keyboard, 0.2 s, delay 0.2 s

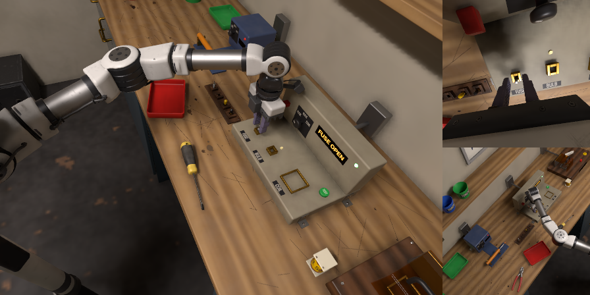R 163 604 548, 2 100 -1, 42 -2 -91, 26. Camera 677, 6 80 60, 100 -8 0

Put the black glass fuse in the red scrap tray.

> x26
